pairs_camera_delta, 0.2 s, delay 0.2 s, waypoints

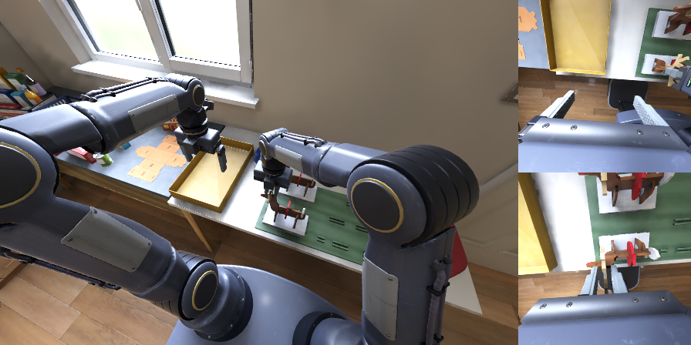R 43 67 660, 0 63 78, 94 26 -21, 22. L -163 -31 586, 0 64 77, 94 27 -22, 110. Base. Camera 747, 0 -64 -77

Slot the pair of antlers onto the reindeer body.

R: position x=+7 y=-34 z=-46 rotation rx=-0.6 ry=-0.5 rz=-0.4 grip=+37 | L: position x=+1 y=+0 z=+1 rotation rx=+0.1 ry=+0.0 rz=+0.0 | base forward=+0 left=+0 turn_left=+0.0
